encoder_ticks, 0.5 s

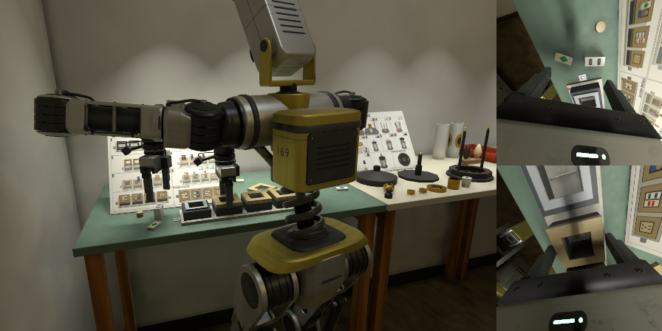R joints 93 1 -106 106 -92 74 28, 294 64 53, 0 0 -100, 98 -22 0, 93. L joints 109 69 -116 127 90 -79 -73, 341 271 102, 0 0 -100, 77 -64 0, 100. Torso joints 421. Base. Camera -609 461 429, 85 -45 -26, -48 -88 -2
3101,2057,840,3256,1003,2889,2365,93,3286,2837,724,3496,3072,1145,1216,100,421,0,0,2048

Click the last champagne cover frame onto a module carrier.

3123,2087,859,3280,1025,2904,2353,93,3282,2824,727,3498,3073,1147,1225,100,421,0,0,2048
